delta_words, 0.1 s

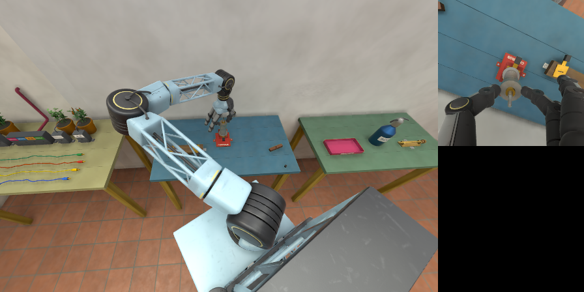R 26 738 749, 1 100 1, -91 2 -41, 39, tips 0 -33 175, 30 100 175, 0 30 178, -30 100 175. Camera 926, 0 80 60, 100 0 0

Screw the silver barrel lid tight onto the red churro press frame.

R down 5 close 15t500524492i500500500m500465486r500500500
